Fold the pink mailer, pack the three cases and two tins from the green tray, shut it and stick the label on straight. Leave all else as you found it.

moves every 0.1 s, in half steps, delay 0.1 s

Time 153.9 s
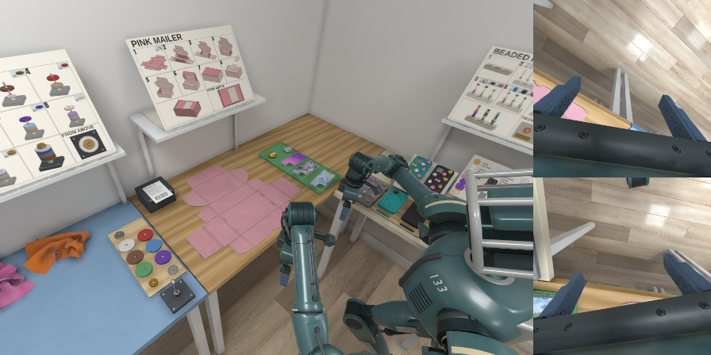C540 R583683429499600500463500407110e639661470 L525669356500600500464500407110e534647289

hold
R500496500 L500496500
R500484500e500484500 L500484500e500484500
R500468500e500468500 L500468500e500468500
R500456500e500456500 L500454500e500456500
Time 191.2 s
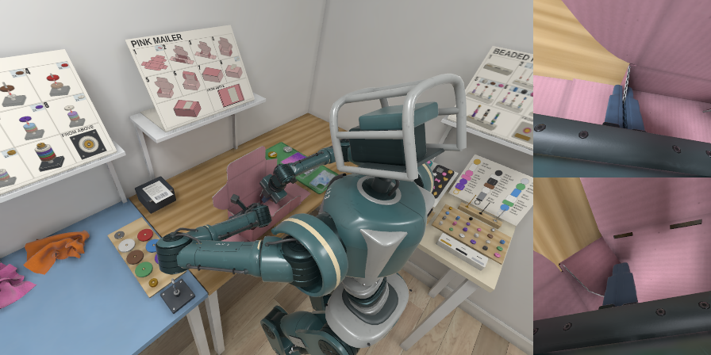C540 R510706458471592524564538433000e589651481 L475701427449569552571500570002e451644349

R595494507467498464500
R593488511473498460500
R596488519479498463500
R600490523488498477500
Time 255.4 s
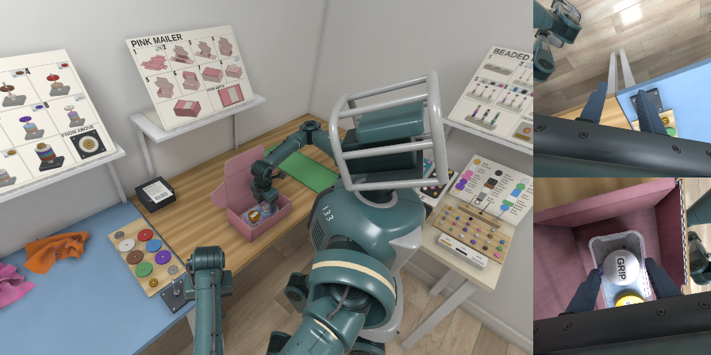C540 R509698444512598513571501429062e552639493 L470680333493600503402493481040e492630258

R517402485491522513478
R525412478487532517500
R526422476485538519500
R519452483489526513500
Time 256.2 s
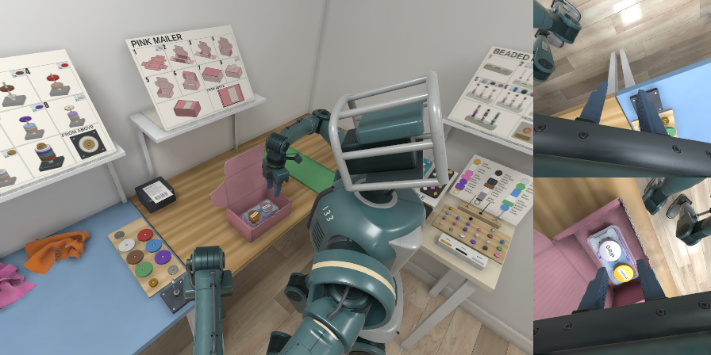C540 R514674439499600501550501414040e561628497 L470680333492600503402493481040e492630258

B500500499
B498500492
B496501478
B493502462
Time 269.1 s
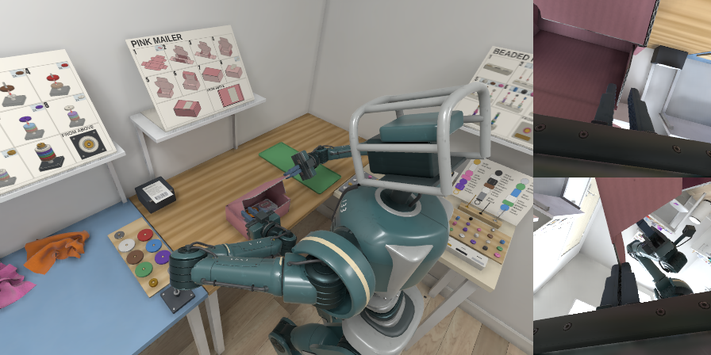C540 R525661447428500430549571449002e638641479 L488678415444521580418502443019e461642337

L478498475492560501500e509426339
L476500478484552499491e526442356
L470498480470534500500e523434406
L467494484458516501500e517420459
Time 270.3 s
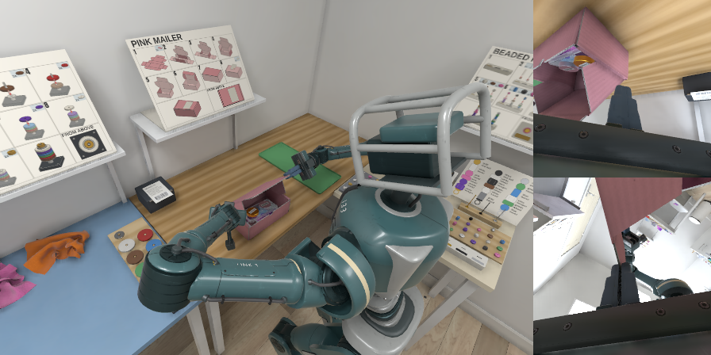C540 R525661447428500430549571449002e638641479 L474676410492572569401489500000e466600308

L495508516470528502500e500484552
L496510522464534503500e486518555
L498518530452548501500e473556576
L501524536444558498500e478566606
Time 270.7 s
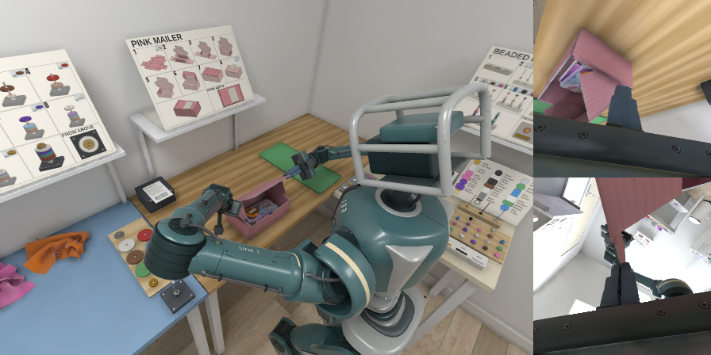C540 R525661447428500430549571449002e638641479 L473678414502586550403489523000e465596320

L505528538441560494500e498550637
R502506498511500511500 L507532536443556490500
R506516496530500530500 L508538533447548486500
R509522491545500543500 L510540527453538485500
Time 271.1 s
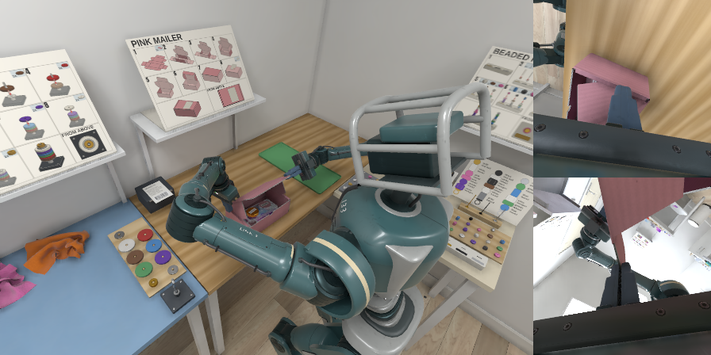C540 R526662446428500430547574451002e638642478 L474683421519598507422511561000e465608346

R510528493554500552500 L507532518471522490500
R508528493558500558500 L504524506
R504528496560500560500 L500520500
R500528498560502560500 L500520502
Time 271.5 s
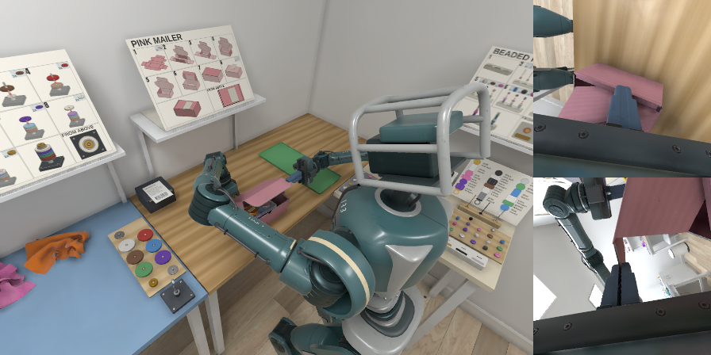C540 R528668445429500430511599488002e640647477 L476691425526595481435532569000e471617365

R498530502560500560500
R496528504560498560500e492524495
R492526507560498560500 L498508498
R491526509560498560500
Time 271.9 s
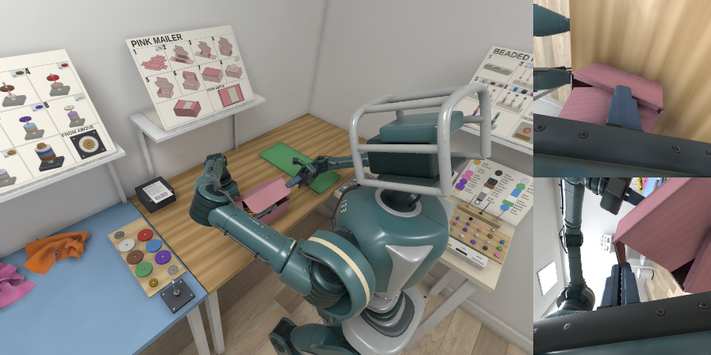C540 R527674446428500431471591530002e639653475 L476692426525595481435531570000e471618365

R489530511560498560500
R491530509556498554500
R494520504534500532500
R496508500513500511500
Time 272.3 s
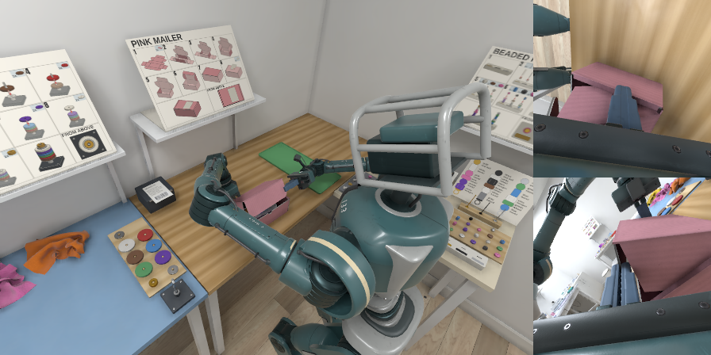C540 R525680448428500430441554560002e637660473 L476692426525595481435531570000e471618365

hold
hold
R492508507504500504500
R487514511511500509500
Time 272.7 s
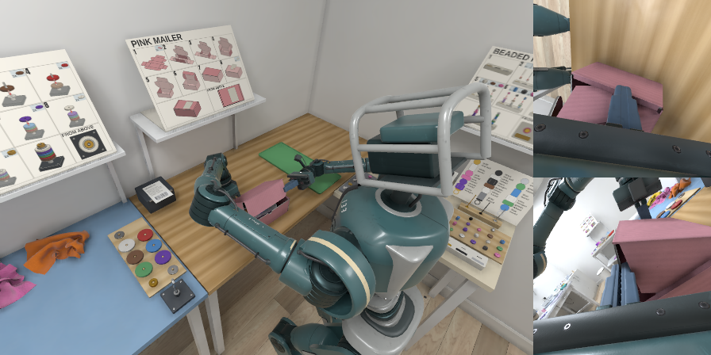C540 R525680448428500430440551562002e636661473 L476692426525595481435531570000e471618365

R489524509515500513500
R496530500517502517500
R500534496517502519500
R502532496517502517500
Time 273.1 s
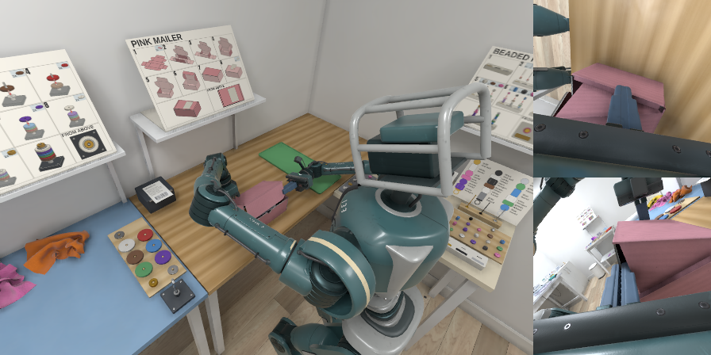C540 R524685449429501430435537566002e634663472 L476692426525595482435531569000e471618365

R504524494513502513500
R505514490509502507500
R505504490
hold
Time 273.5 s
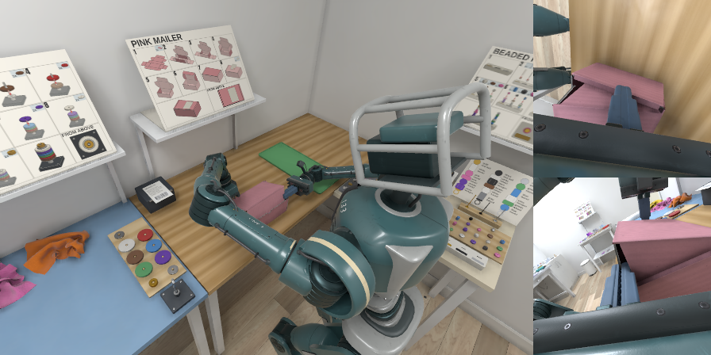C540 R525689447428501430433527569002e635666470 L476692426525595481435531570000e471618365

hold
hold
L501462508514500505500e492464474
L506422522531500510500e487438453
L530422548541498513500e493440462
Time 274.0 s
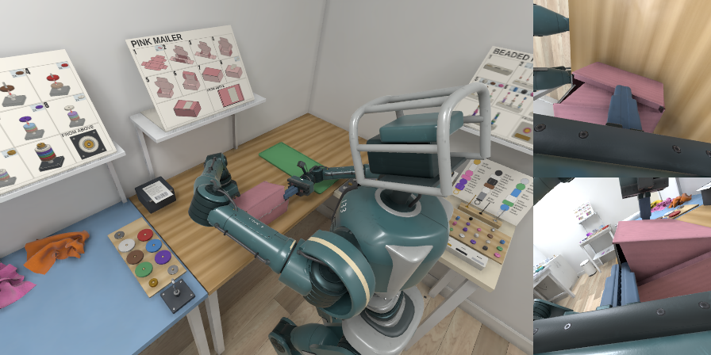C540 R525689447428500431433526569002e636666470 L476690426524596484435528571000e470615363

L561460574541496511500e506466494
R500502502 L575488589537494509500e518480521
R500502502498500502515 L574502587531494508500e523494536
R504500500500502502507 L560518560522496504500e518502531
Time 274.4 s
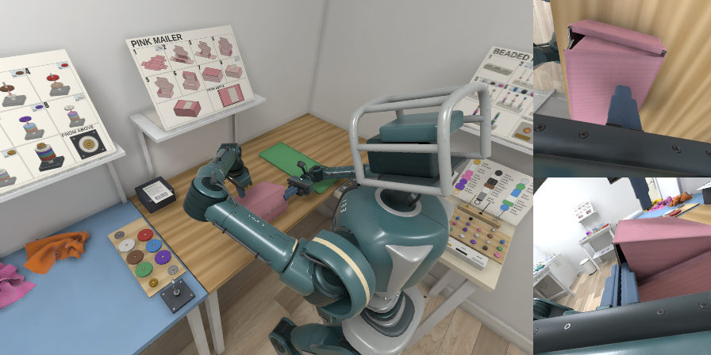C540 R525689447428501430433526569002e636666470 L484679437517598509432505574000e471606361

R506498498500502502509 L544532529514498503500
R508498495500502500500 L521526509
R508498499498504500500
R517500511 L500502500
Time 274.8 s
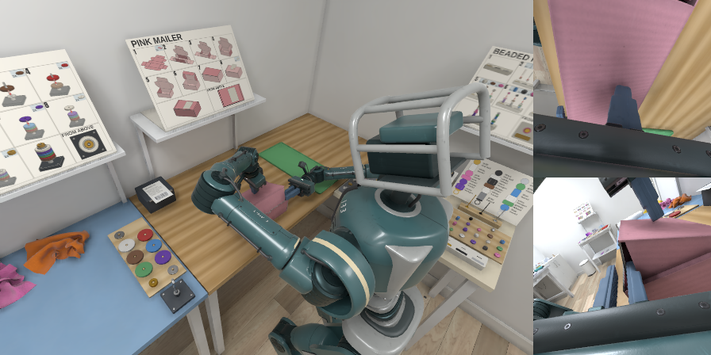C540 R526689446427501431434526570014e637666470 L496684448513596524431492572000e474607366

R528500524
R534500532 L504510496
R534500524502502500494 L506520494
R535506487514514493500e554464496 L507530491
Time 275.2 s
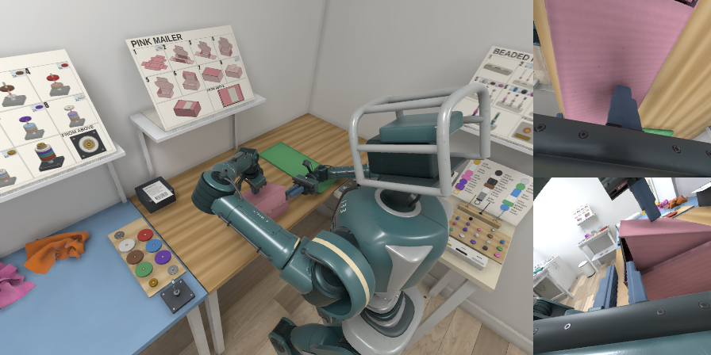C540 R531689450426500432435526571014e641664469 L497684448513596524431491571000e474607366

R531514452523528486491e576448491 L507534491500500498500
R501524434525530480500 L506534494
R466530438523526478500 L504534496
R440528448519520481500 L502524496
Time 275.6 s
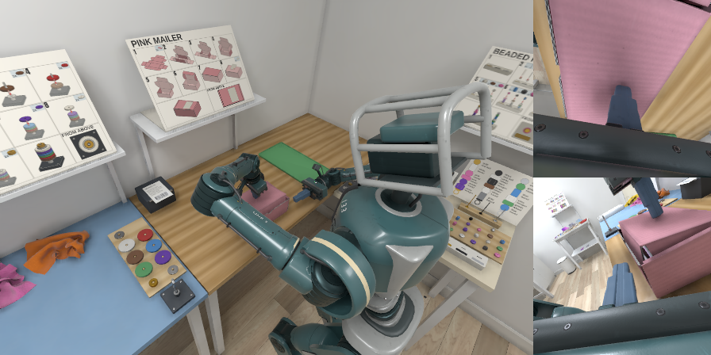C540 R536691443418515445449521583000e652656468 L498690447513596525430491571000e473609366

R437524454515516483500 L502512498
R456514471511510489500
R481504489
hold
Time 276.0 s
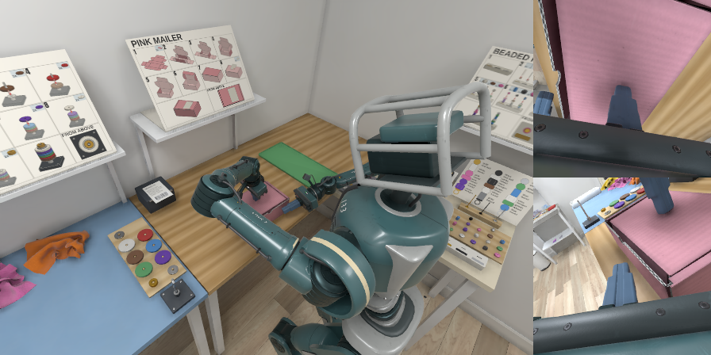C540 R525696433414530458461516591000e642655474 L498692447513596525431491571000e473611366

hold
R492500507 L502510496
R487500513500502500500 L504512496
R487500513 L505512492
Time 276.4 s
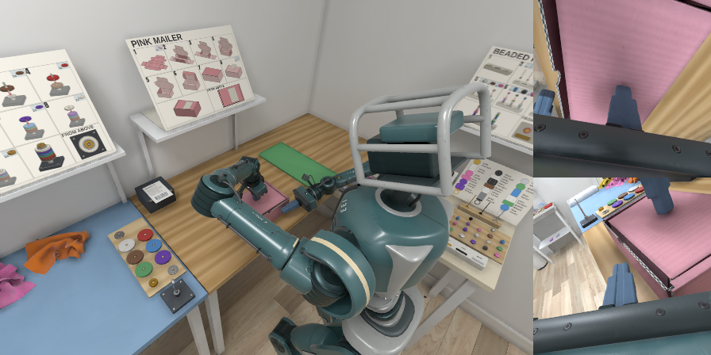C540 R524696434414531458461516591000e640654474 L498692447513596524431491571000e473611366

R491502511 L509512489
R493500509 L511512487
R491500511 L513512487
L509512489
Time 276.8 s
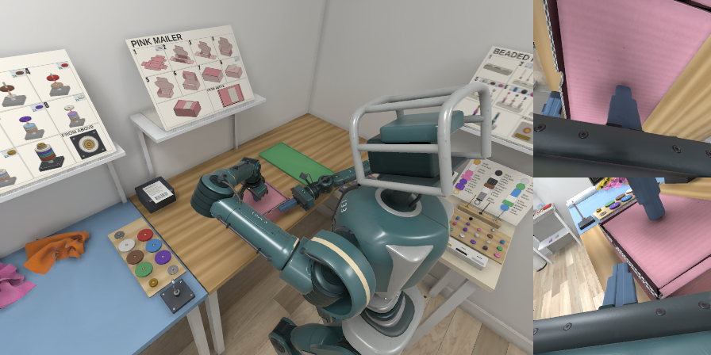C540 R522696436414531459462516591000e639655474 L499692446513596525430490571000e473610366

hold
R494502506500502500500
hold
R498496506502500498500 L502506494
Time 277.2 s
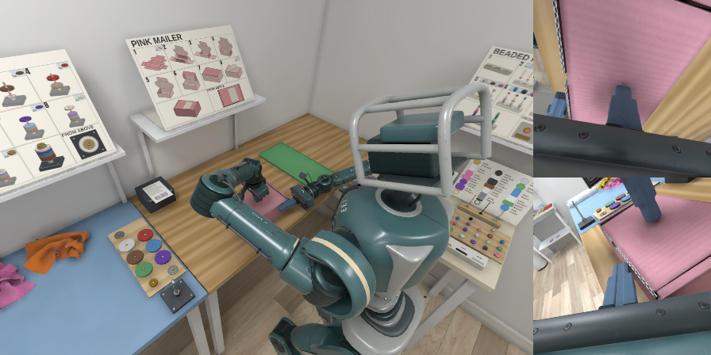C540 R522696436415531458461517591000e639655474 L499692445512596525430490571000e473610365

R513474509508496493500 L484474499498500502500e501480492
R531448514513492489500 L460440499503498508514e498464478
R538434531519486485500e521400517 L429436487509496515507e489456455
R528434554523480478500 L407462467514494523509e479464437
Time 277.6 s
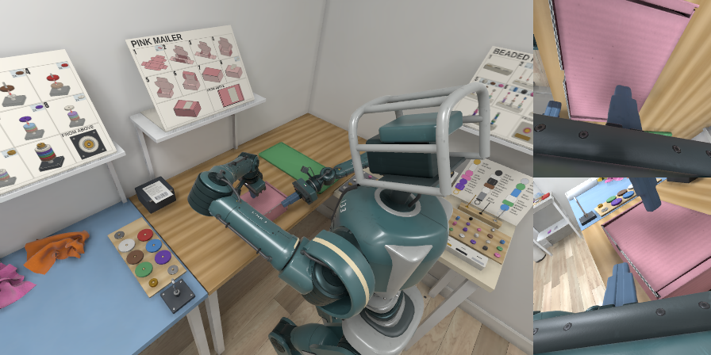C540 R526689438418538457458513590000e639645478 L494684445509596527430487570002e473606363

R501446572526476474500 L395480457518494527500e477470427
R478460578530474470500 L395486457520494529507e472490422
R455474577532474470500 L393492466522492532500e471512426
R441484576530476472500 L390498476527492538503e471530434
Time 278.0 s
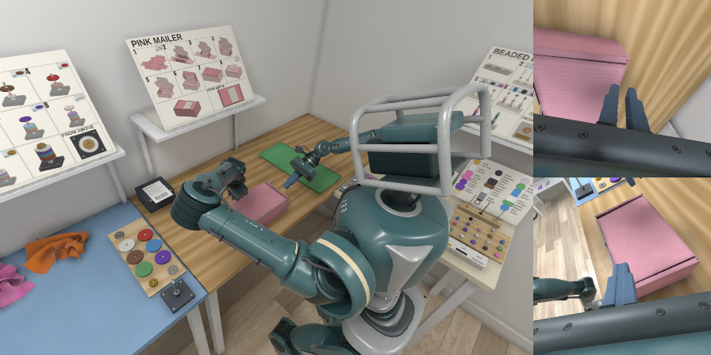C540 R525679453436561454445505583000e637630480 L472680436488591539432464564012e468601349

R433490575530476472500 L387508490529492542500e472550446
R437492569528478474500 L386516502533492546503e475562460
R459494543519486483500 L386522508535492548500
L388522510535492548503
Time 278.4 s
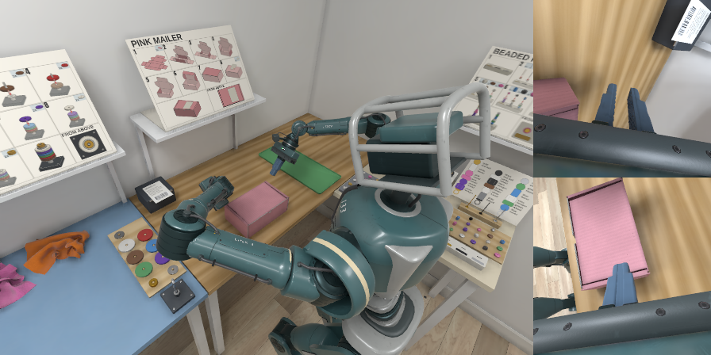C540 R512676468457581460433501574000e613622482 L448682435460573556445432549017e462610337

R500502502 L389520512538492549500
L387520512538492549504
L384524510538492549500e502604506
L394522510533492546500
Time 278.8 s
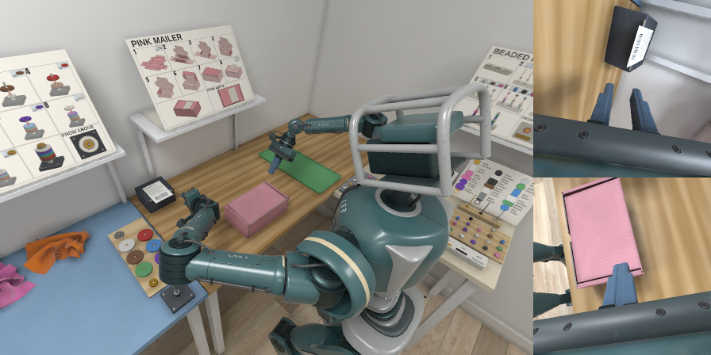C540 R512676469458582461432500574000e610621482 L428686436439543567467410528024e459628333

L436514507522496530500
L476506502
hold
hold
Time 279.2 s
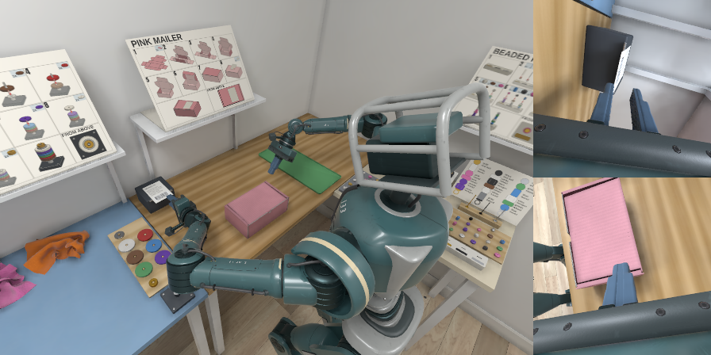C540 R512676469458582461432500574000e610621482 L413689437430517570488402512024e461642335

L481504519500500500503
L464508535
L457510541500500500495
L459512537
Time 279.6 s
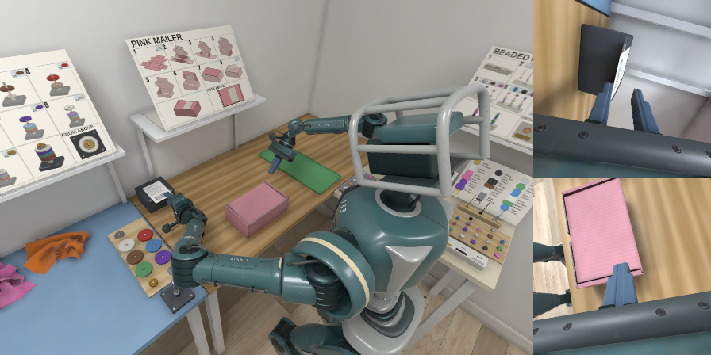C540 R512676469458582461432500574000e610621482 L408690442430517570488401512027e462643339

L474508524
L494500502
hold
hold
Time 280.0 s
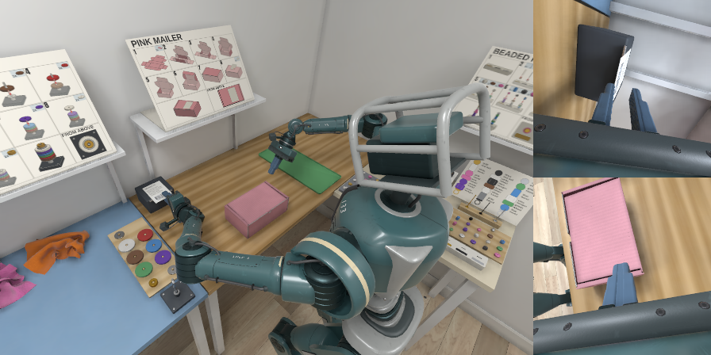C540 R512676469458582461432500574000e610621482 L406691444430517570488402512022e463645343

L500500500
hold
L500500500500500500489
L502500498
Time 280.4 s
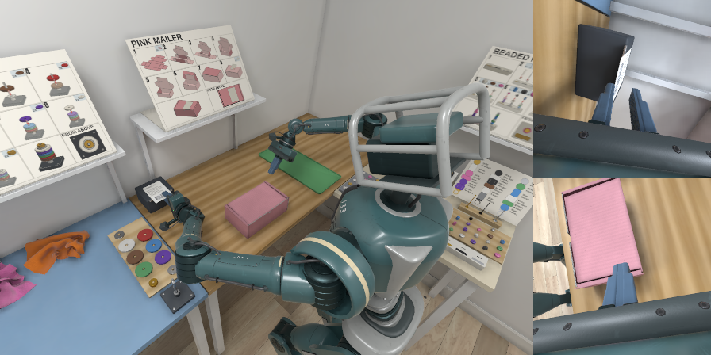C540 R512676469458582461432500574000e610621482 L406691444430517570488402512021e463645343

L502502496500500500506
L502502494
L502504496
L502506498
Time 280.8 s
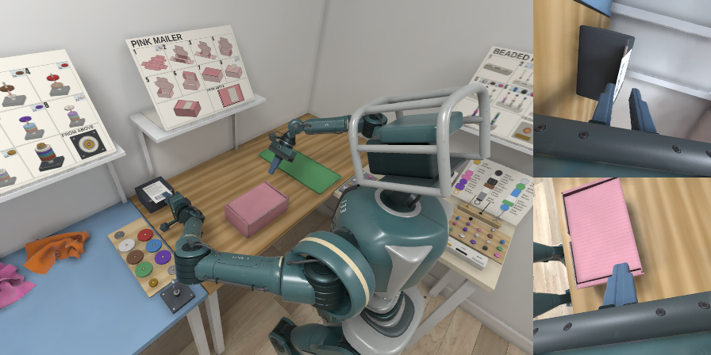C540 R512676469458582461432500574000e610621482 L407691443430517570488402512022e463645342

L500510500
L498510502
L494506504
L492502507
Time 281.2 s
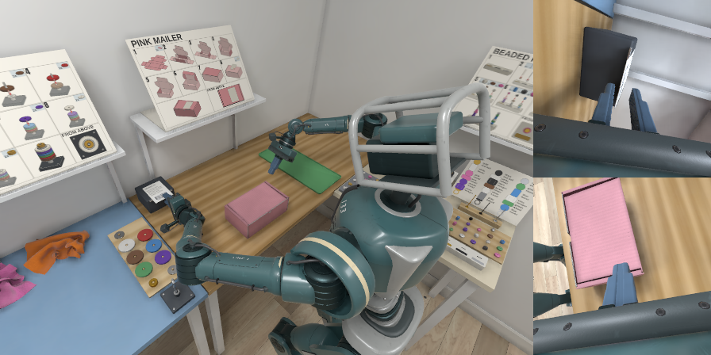C540 R512676469458582461432500574000e610621482 L407693443430517570488402512022e463646343

L493500509
L493500509
L493500509
L491500509
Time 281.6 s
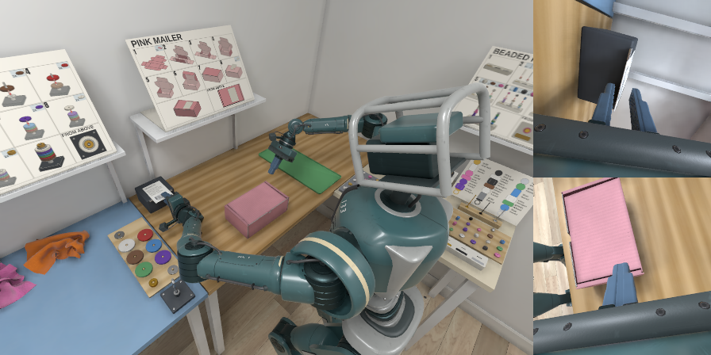C540 R512676469458582461432500574000e610621482 L405693445430517570488402512022e464647345

L493498509
L496498504
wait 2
L500498500500500500489
L500496500500500500478
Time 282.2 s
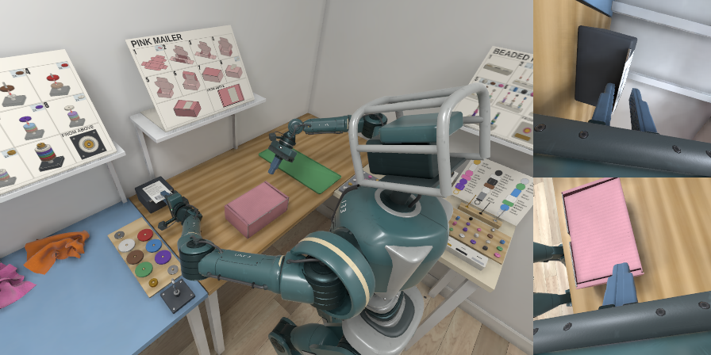C540 R512676469458582461432500574000e610621482 L404693446430517570488402512022e464647346

L498496500
L498496500
L500496500
hold
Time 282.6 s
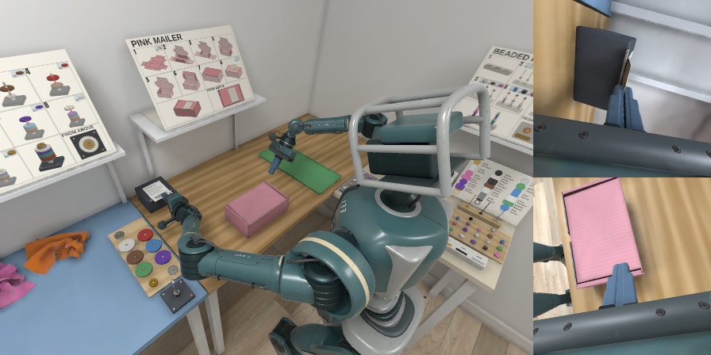C540 R512676469458582461432500574000e610621482 L403692446430517570487402512000e464647346

hold
hold
hold
hold
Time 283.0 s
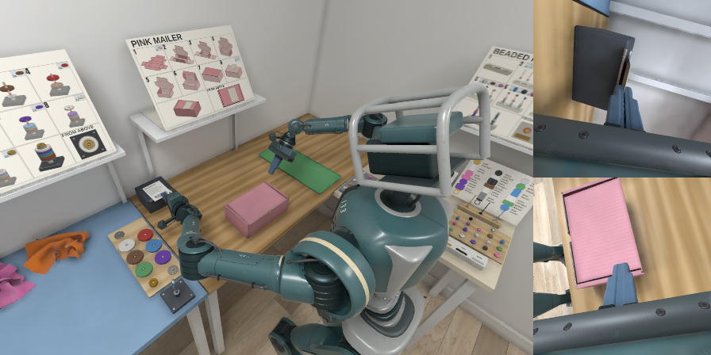C540 R512676469458582461432500574000e610621482 L403692446430517570488402512000e464646346

L502502500
hold
hold
hold
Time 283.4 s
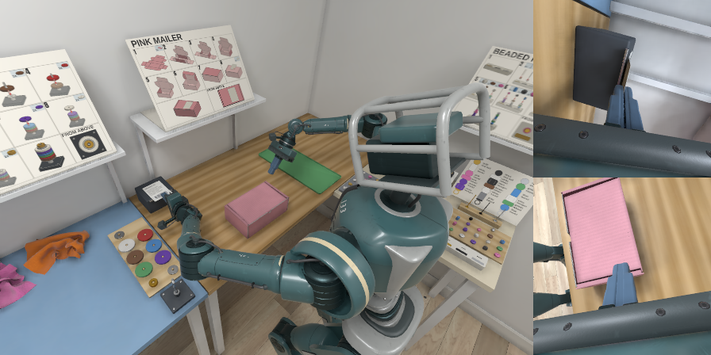C540 R512676469458582461432500574000e610621482 L404692446430517570488402512000e464647346

L504478498498500498500
L511458491496500496500
L526448474496500496500
L543454457496500494500e480444441
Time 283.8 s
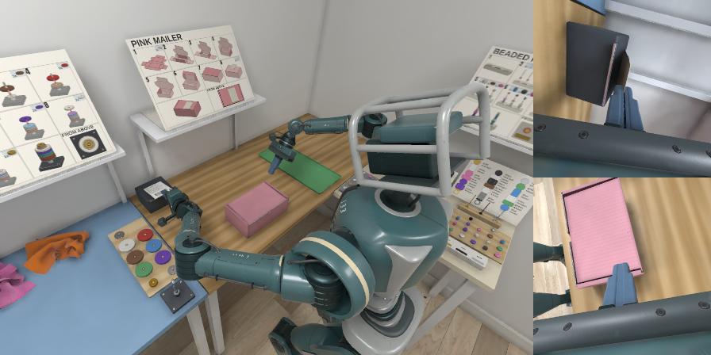C540 R512676469458582461432500574000e610621482 L405688446430519569486402513000e463643344

L560460442494500494500e483446429
L574464435e488456423
L586474442496502496500e493468434
Re500504500 L595480453496502496500e497478452
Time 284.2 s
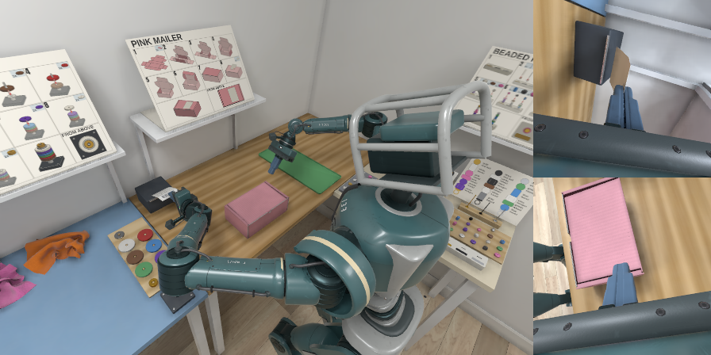C540 R512676469458582461432500574000e610621482 L419678433431524569483403517000e459632330

L604486468e498486474
L607490480498502498500
L610498490
L610496494498502498500
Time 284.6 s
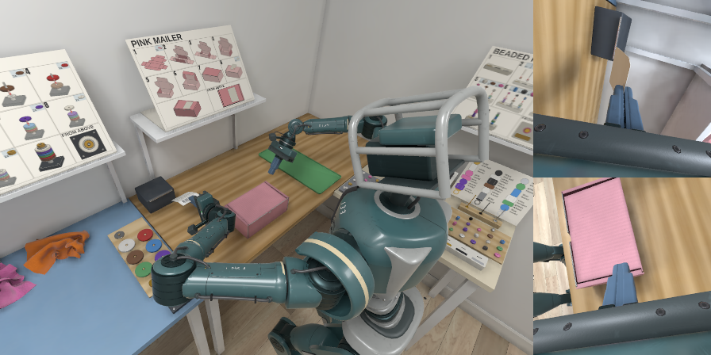C540 R512676469458582461432500574000e610622482 L441676427433528569481404520000e459629323

L612500500
L611498508500502498500e504508560
L610500520500502498500
L606502528
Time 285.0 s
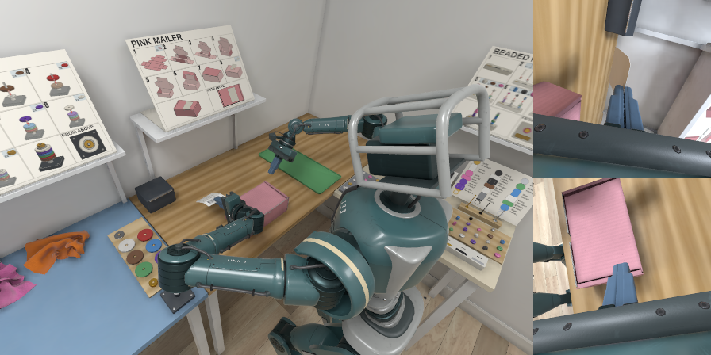C540 R512676469458582461432500574000e610622482 L464675427434529570480404521000e459631331

L605506535
L603502541500500498500e532522604
L603502543e542522605
L603502543e549526601
